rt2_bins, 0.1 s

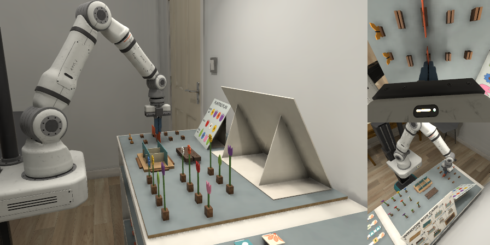R 500 214 61, 0 0 -100, 100 -8 0, 1. Camera 161 -956 359, 36 91 -21, 93 -37 -1

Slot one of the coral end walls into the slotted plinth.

0 128 128 131 128 128 128 255
